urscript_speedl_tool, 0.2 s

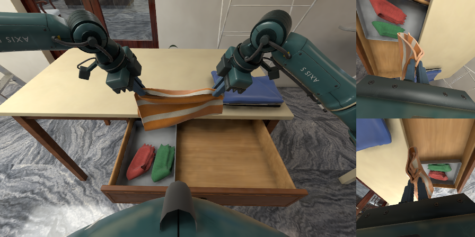R 120 291 404, -29 90 32, 0 33 -94, 11. L -115 290 406, 30 90 33, 0 -34 94, 7. Base. Head 0 46. Camera 638, 0 72 70, 100 0 0

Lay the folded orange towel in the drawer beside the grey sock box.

speedl(in_tool([0.000, 0.000, 0.000, 0.00, 0.00, 0.00]), a=5) # right
rq_move(240) # right
speedl(in_tool([0.000, 0.000, 0.000, 0.00, 0.00, 0.00]), a=5) # left
rq_move(245) # left
set_base([-0.035, -0.160, 0.01])
set_head([0.00, 0.00])
